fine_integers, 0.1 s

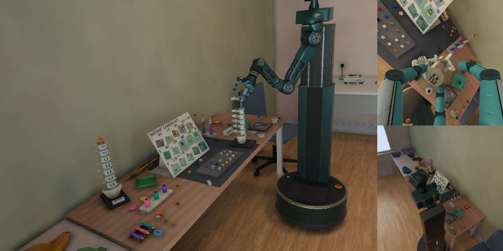R 407 -364 348, 3 -56 -83, -92 -33 19, 57, tips 0 -39 153, 43 25 152, -19 11 154. Base. Camera 2102 433 841, -76 -56 -33, -56 82 -12
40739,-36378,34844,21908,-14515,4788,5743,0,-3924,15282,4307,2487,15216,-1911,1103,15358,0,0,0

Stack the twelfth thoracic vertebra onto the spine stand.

40741,-36389,33114,21911,-14512,4781,4268,0,-2607,14928,4307,2556,15219,-594,294,14694,1,0,-1
